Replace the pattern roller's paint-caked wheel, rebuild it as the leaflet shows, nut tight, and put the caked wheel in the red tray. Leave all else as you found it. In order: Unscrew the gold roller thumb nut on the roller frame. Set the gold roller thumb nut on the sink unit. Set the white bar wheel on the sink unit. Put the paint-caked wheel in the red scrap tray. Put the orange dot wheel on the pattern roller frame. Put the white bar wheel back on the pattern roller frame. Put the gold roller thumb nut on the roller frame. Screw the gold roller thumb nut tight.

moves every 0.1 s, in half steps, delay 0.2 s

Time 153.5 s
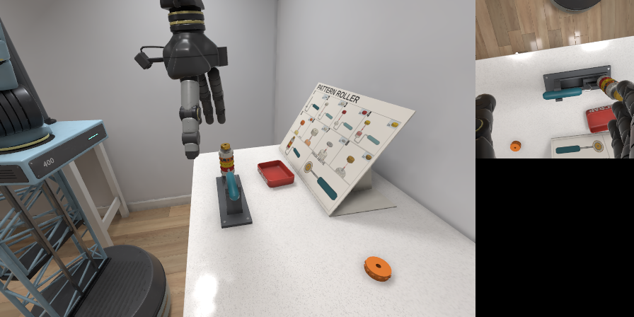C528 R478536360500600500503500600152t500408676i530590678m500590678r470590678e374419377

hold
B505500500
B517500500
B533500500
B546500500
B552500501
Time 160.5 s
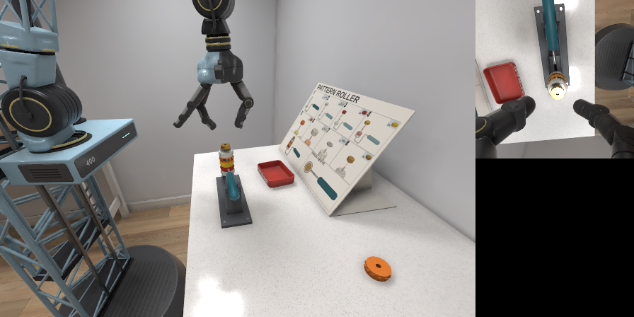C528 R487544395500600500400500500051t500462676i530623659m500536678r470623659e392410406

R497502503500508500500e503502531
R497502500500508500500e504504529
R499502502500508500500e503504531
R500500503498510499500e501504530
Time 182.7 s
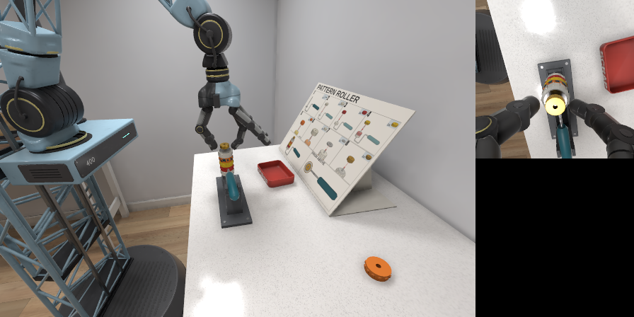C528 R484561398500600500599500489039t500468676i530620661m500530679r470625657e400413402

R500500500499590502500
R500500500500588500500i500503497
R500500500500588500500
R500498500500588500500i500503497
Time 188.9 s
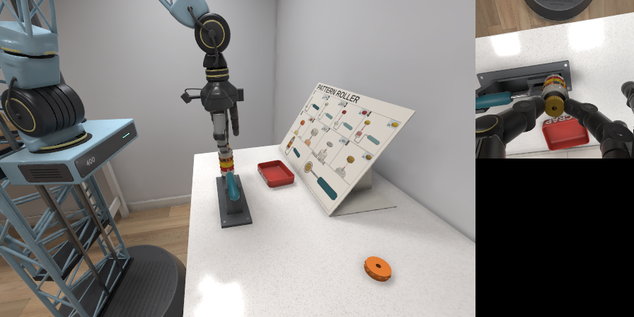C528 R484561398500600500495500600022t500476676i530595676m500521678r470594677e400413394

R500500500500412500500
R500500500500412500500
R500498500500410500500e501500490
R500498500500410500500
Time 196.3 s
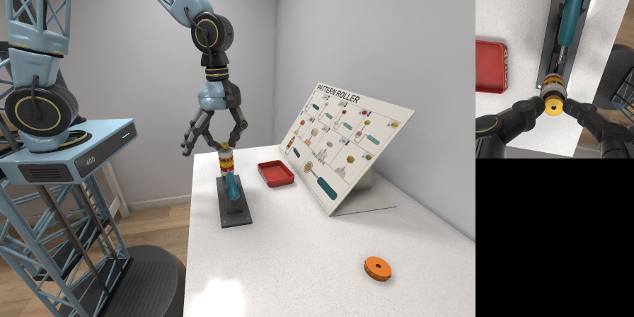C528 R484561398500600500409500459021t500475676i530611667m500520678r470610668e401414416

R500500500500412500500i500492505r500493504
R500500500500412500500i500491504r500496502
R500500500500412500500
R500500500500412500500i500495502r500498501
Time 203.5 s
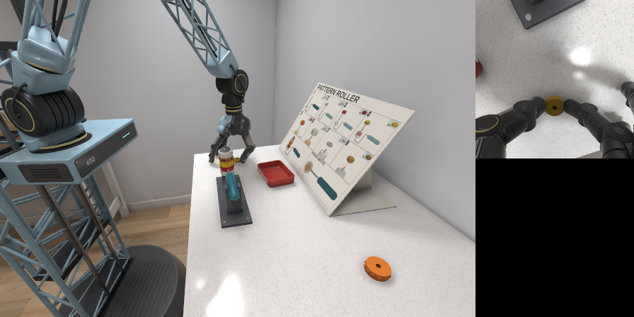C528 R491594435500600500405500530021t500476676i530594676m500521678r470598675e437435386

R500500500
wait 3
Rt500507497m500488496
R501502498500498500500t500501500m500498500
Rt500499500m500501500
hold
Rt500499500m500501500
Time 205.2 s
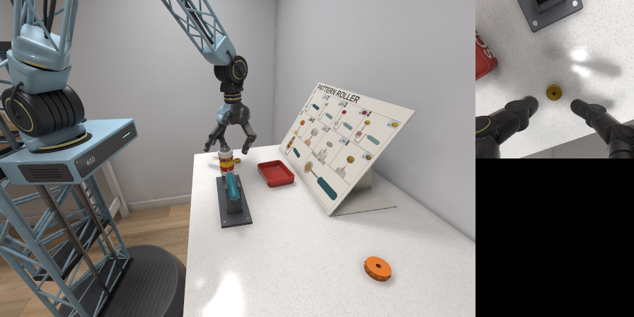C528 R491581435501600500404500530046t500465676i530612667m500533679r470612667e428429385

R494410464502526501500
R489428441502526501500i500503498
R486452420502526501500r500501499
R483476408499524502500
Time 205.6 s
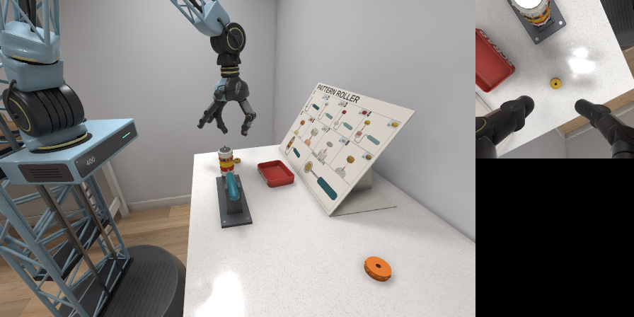C528 R490561431501600500410501544055t500460676i530623658m500538679r470624658e412419385

R483492402499522502500
R484504401r500502498
R483514405
R487536437
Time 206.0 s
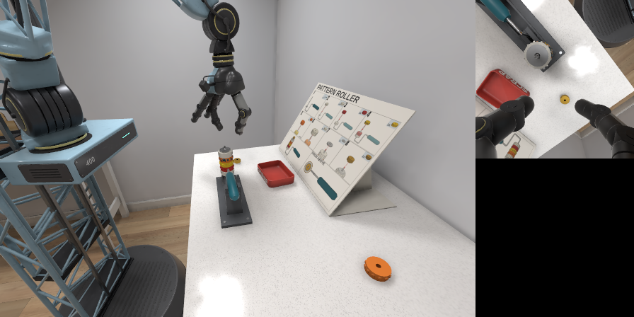C528 R487554412500600500420500560055t500460676i530625657m500538679r470623659e400415383

R493554471
R499552492
R501536498r500503497
R499518502
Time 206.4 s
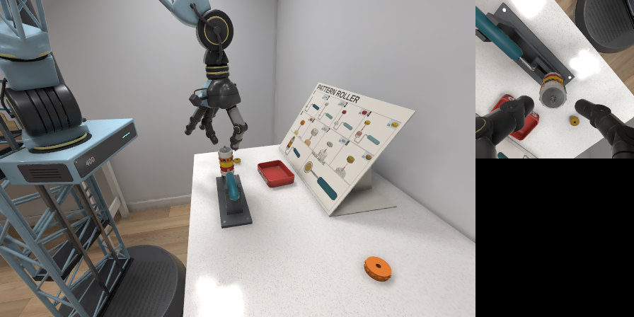C528 R484561398500600500421500561055t500460676i530625657m500538679r470623659e400416378

R499506502
hold
R498498499500502500500
hold
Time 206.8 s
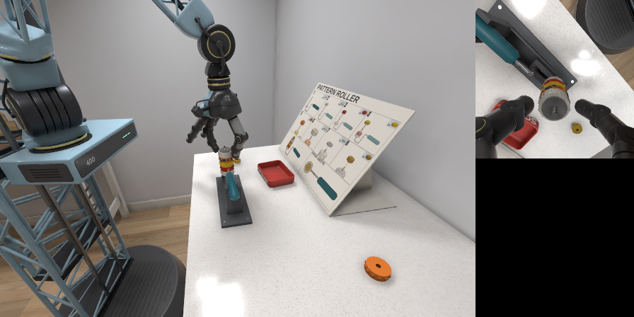C528 R485567398500600500421500561055t500460676i530625657m500538679r470622659e404417377

Rt500502500m500497500r500502498
Rt500505500m500494500
R500498500
Rt500505500m500494500
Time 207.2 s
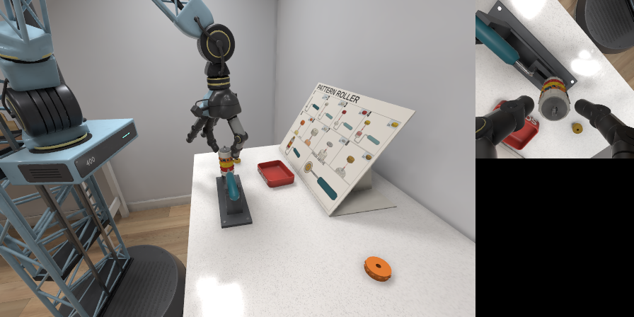C528 R484566398500600500421500561053t500460676i530625657m500537679r470622660e404417377

Rt500506500m500494500
Rt500506500m500494500
Rt500501499m500498499
Rt500504498i500499501m500492497r500502498
Rt500508497i500495504m500485495r500498501
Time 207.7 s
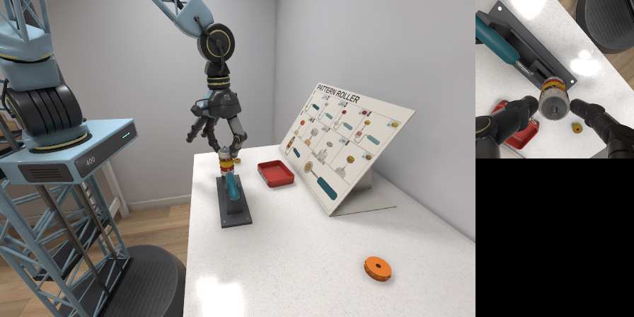C528 R484566398500600500421500561041t500466676i530625657m500530679r470621660e404417377

Rt500512497i500492507m500481494r500494504
Rr500493506
Rt500512497i500492506r500495504
R500496500i500492506r500497502
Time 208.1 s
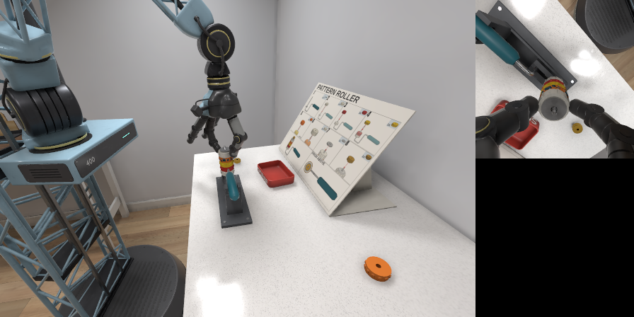C528 R484566398500600500421500561038t500467675i530621661m500529678r470616665e404417377

R500484500i500492506r500497502
R499468502i500492505
R499446504i500495504r500498501
R498430512
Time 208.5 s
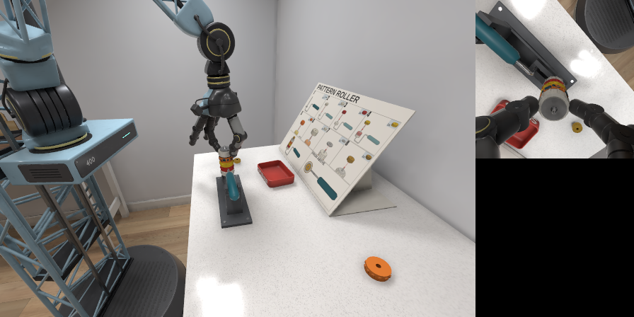C528 R484565398500600500421500561038t500467675i530612668m500528678r470609669e403417377

R495438543i500497502r500497502
R490462575i500498501r500496502
R488500589
R489530585
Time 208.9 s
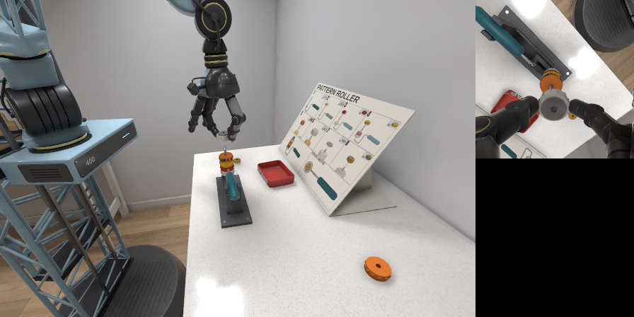C528 R484552402500600500421500561038t500467675i530606671m500528678r470607671e394413383

R490562565i500498501r500496502
R493584543
R497598526i500497501r500495502
R498600514
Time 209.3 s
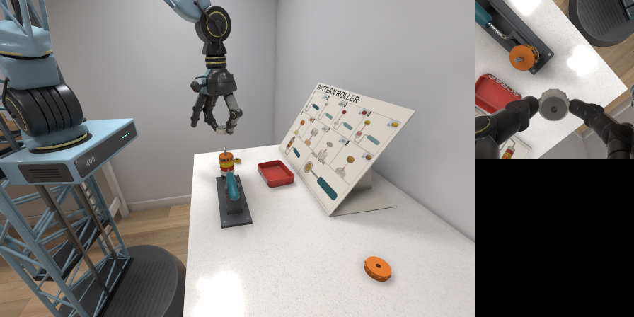C528 R481558419500600499421500562038t500467675i530604672m500528678r470603673e400414386

R498600506i500497501r500497501
R497594500i500496502r500496501
R498578499i500495502
R500560500
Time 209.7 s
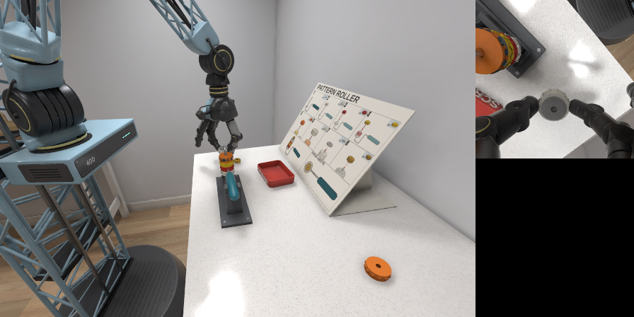C528 R481579423499600500421499561038t500467675i530601674m500528678r470598675e417422384

R500538500i500496501
R500522497
R498508499
R500502500
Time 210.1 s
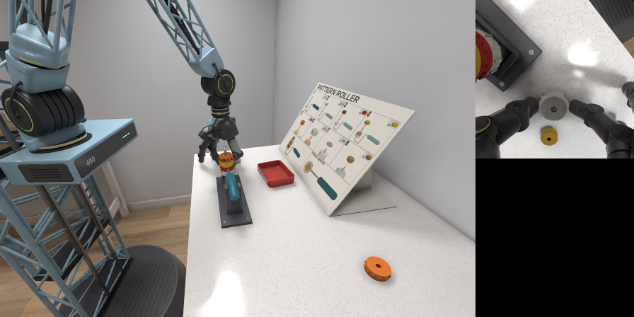C528 R481593423499600500421499561038t500467675i530595676m500528678r470594676e427428385

R500500500
hold
Rt500509498m500487496
R500500500500498500500t500503499m500495499
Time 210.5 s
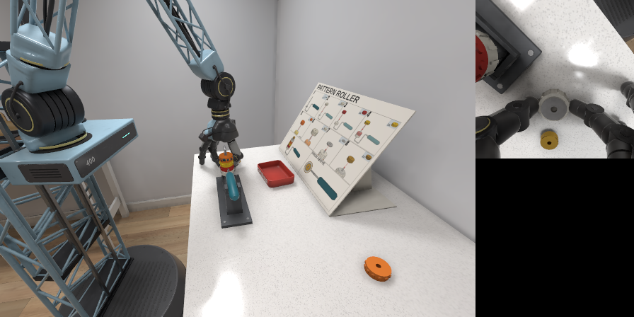C528 R481594423500600500421500561038t500467675i530594676m500528678r470594676e428429386

Rt500499500m500501500
R500500500500498500500
Rt500499500
Rt500499500m500501500
R500498500t500497500i500504498m500503500r500504498
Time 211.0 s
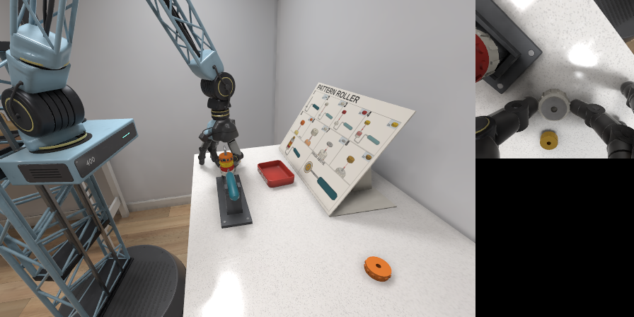C528 R481594423500600500420500560041t500466676i530594676m500530678r470594676e428429385

R500482500t500492500i500513494m500509500r500512494
R500460500t500493500i500516491m500507500r500516491
R500432500t500496500i500520488r500521488
R500412497t500499500i500518488r500515491
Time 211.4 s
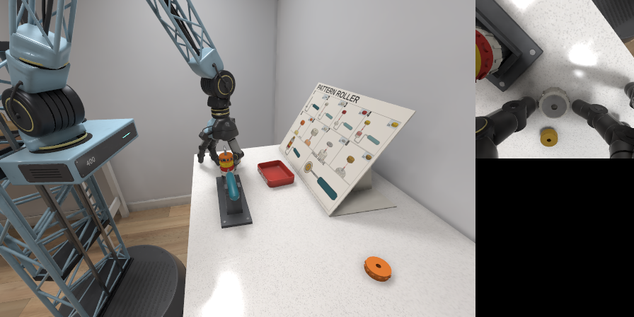C528 R481591423500600500420500560051t500462676i530601673m500535678r470601673e427428385

R501402496i500514490r500511492
R502398491r500507494
R505400478i500504497r500506495
R506408461500502500500
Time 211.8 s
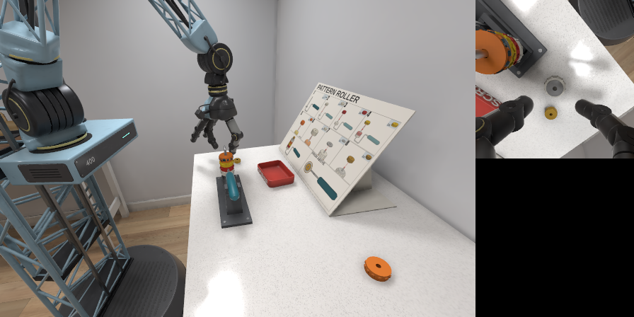C528 R481572422500600500420500560056t500459676i530622660m500538678r470619662e413420384

R510434435
R512464414
R513500407i500501498
R512528417
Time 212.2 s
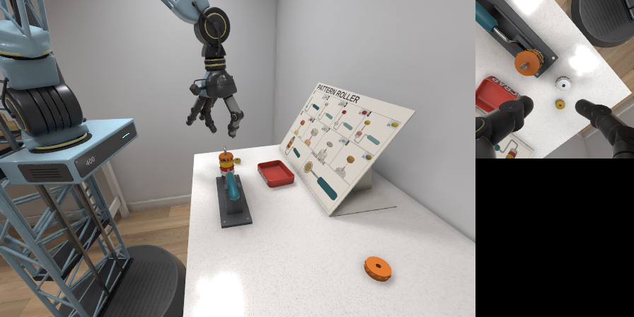C528 R482556412501600500421501561056t500459676i530623658m500538678r470624657e398413385

R508554450i500503497
R504568483
R501558498
R499538502
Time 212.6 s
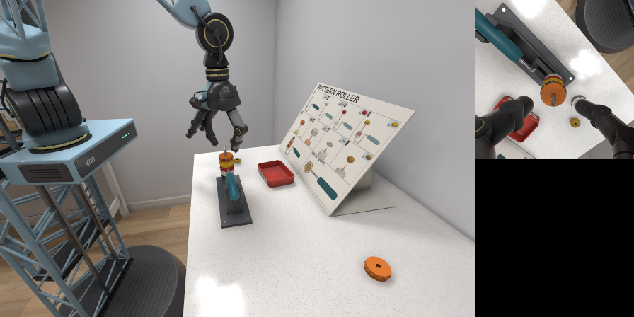C528 R484563398500600501421500561056t500459676i530621660m500538678r470624657e400415378

R497518500i500504496
hold
hold
R500500500
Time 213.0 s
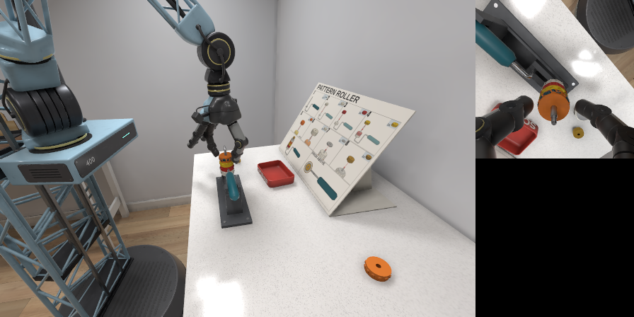C528 R484570398500600500421500561056t500459676i530622659m500538678r470624657e406419375

Rt500501500i500503497m500498500
R500498500t500505500m500495500
R500496500m500495500
Rm500495500
Rt500504500m500495500
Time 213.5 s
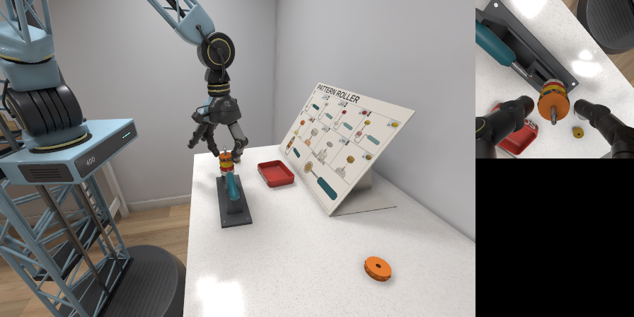C528 R484570398500600500421500561051t500461676i530621660m500536678r470624657e406418375

Rt500504500m500495500
Rt500504500m500495500
Rt500504500m500495500
Ri500503498m500494498r500499501
Rt500507498i500499501m500487496r500495504
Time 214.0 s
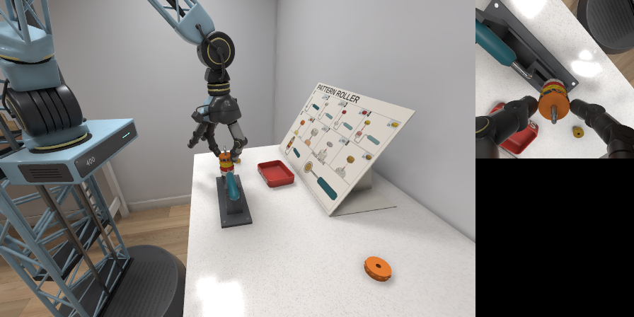C528 R484570398500600500421500561041t500466676i530621660m500530678r470624657e406418375

Rt500511497i500494504m500482494r500493506
Ri500492506r500493506
R500498500t500512497i500492506m500482495r500492506
R500484500i500492505r500492506
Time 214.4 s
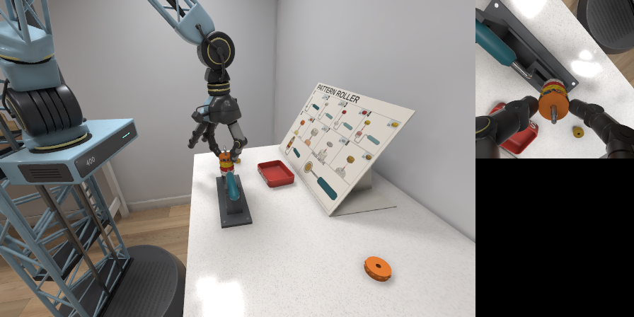C528 R484570398500600500421500561038t500467676i530618663m500528678r470619662e406418375

R500464500i500492505r500492506
R500438500i500492505r500492505
R506422499502502501500i500492505
R533426507502506501500i500492505r500497502
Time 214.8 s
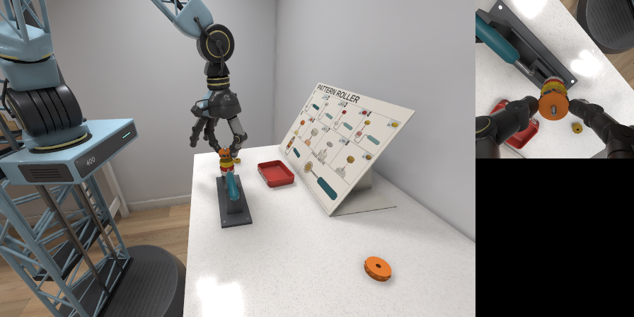C528 R484565398501600500421501561038t500467676i530608669m500528678r470611668e403417376

R567444514500510500500i500492504r500495503
R593470520499512502500
R603492523499514502500i500495502r500497501
R604512522500514500500i500496502r500499501
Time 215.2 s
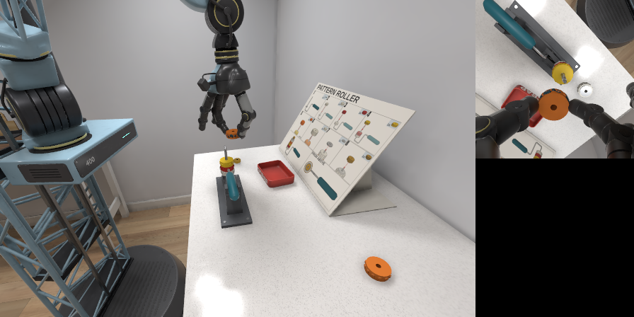C528 R494551400501600500424500565038t500467676i530599674m500528678r470604672e399415379

R599526522500514500500r500498501
R584552518500514500500
R567576514500514497500r500501499
R542592509500512497500r500500499
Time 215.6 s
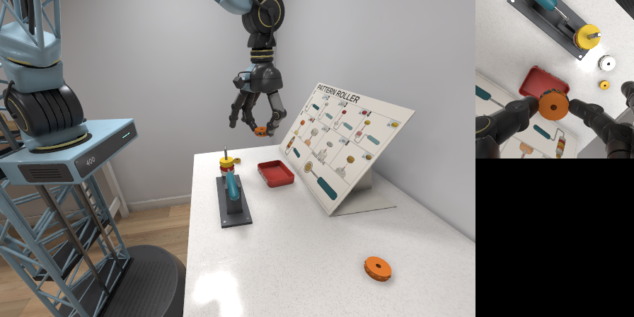C528 R515554405499600500431499572038t500467676i530595676m500528678r470601674e418424376

R519594505500510497500r500499500
R506580502500506497500r500497501
R500558500r500495502
R498528499
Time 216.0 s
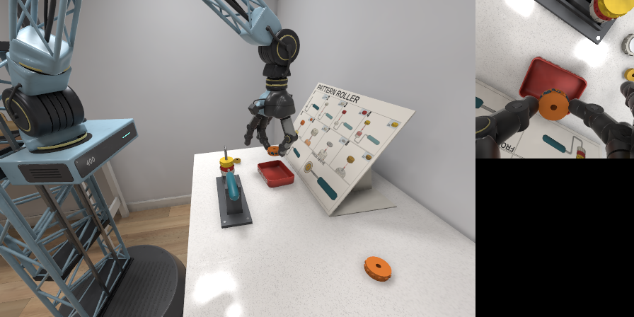C528 R523573407499600500438499578038t500467676i530594677m500528678r470600674e434435375

R498508499
hold
hold
R506520499
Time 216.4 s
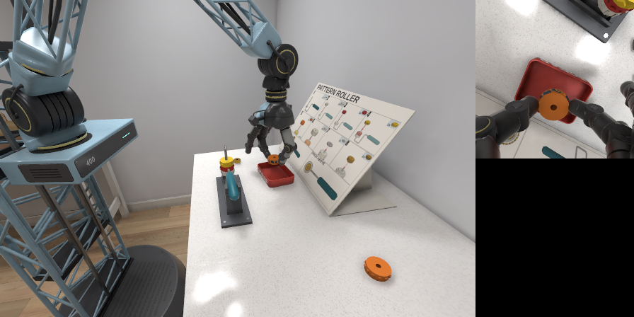C528 R523578406500600500438500578038t500467676i530594677m500528678r470596676e437438375

R514540499500502500500
R514558499
R508560499
R504546501
